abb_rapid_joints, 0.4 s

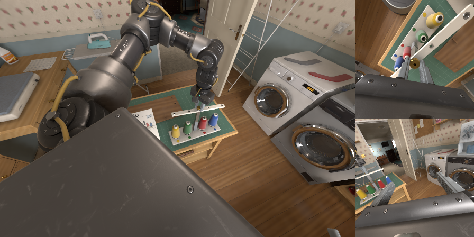R joints -36 26 40 136 -41 6 -133, 371 -360 1104, 88 47 -7, 47 -88 0, 110. L joints 104 34 -115 109 -71 6 161, 500 257 1055, 0 0 -100, 4 100 0, 24. Torso joints 861. Base. Head 43 54. Camera 104 50 1547, 43 40 -81, 68 -73 0
T_ROB_R: MoveAbsJ [-35.6,26.1,40.1,135.9,-41.2,6.5,-132.5], vmax, fine, tool0;
T_ROB_R: g_MoveTo 110.0;
T_ROB_L: MoveAbsJ [104.2,34.5,-115.0,109.0,-70.6,5.5,160.7], vmax, fine, tool0;
T_ROB_L: g_MoveTo 24.5;
Set_torso [861.3];
Set_base [0.0,0.0,0.0];
Set_head [42.8,54.2];

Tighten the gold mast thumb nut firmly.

T_ROB_R: MoveAbsJ [-35.6,26.2,40.1,136.0,-41.2,6.4,-132.4], vmax, fine, tool0;
T_ROB_L: MoveAbsJ [107.0,33.6,-119.7,109.4,-66.5,6.6,108.0], vmax, fine, tool0;
T_ROB_L: g_MoveTo 13.0;
Set_base [-0.1,0.0,0.0];
Set_head [42.7,54.2];
